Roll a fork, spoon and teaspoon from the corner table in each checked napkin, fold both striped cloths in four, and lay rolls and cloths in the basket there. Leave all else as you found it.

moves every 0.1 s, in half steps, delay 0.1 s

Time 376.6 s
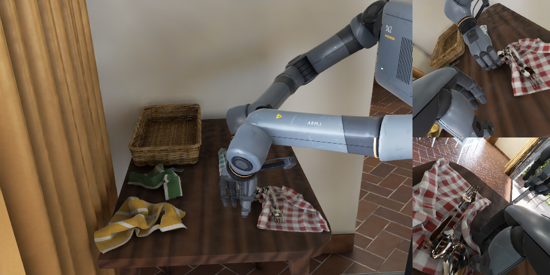C524 R525664511500600499498499400013t516530623i525563624m506556625r487557621e578598602 L516640459499600499519500402030t517477623i526430625m506430625r485429621e599575406

Rt501505500m500495500r501494500
Rt501505500i500496500m500495500r501494500
Rt500505500i500496500m500495500
Rt500505500i500496500
Rt500506500i500496500
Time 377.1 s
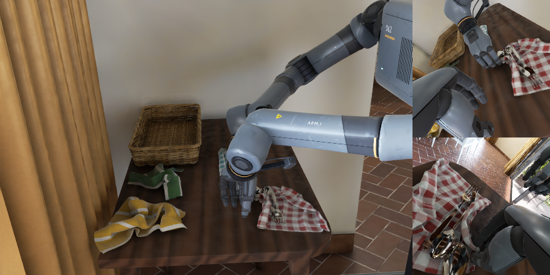C524 R525663510499600499498499400001t517535624i524557624m506548625r487548621e578598602 L516640459499600499519500402030t517477623i526430625m506430625r485429621e599575406

Rt500507499i500495500
Rt500502499i500495500
Ri499495500
Ri499494499
Rt501509498i500496498m500497498
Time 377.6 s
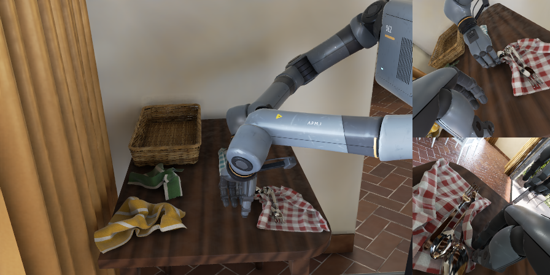C524 R525663510499600499498499400000t516537624i524552625m506548626r487548621e578598602 L516640459499600499519500402030t517477623i526430625m506430625r485429621e599575406

Rt502517495i499493496m500495497
Rt503523492i499490495m500494497
Rt503523491i499490495m500495497
R500504500i499490495
R500504498
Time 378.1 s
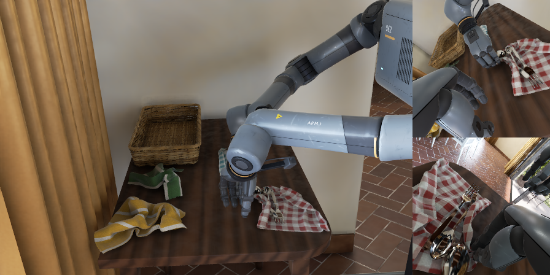C524 R525664510500600499498499400000t516540624i524550625m506546624r487548621e578598602 L516640459499600499519500402030t517477623i526430625m506430625r485429621e599575405

hold
Ri499490495
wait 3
R500504498
hold
hold
R502502500i499490495
hold
R500500500
R500498500
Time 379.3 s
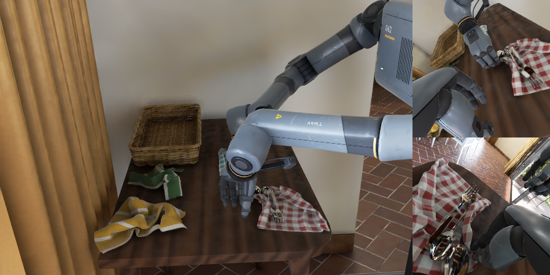C524 R525663510500600499498499400000t516540623i524550625m506546624r487548621e578598601 L516640459500600499519500402030t517477623i526430625m506430625r485429621e599575406

R500498500
R500496500
R500494500
hold
hold
hold
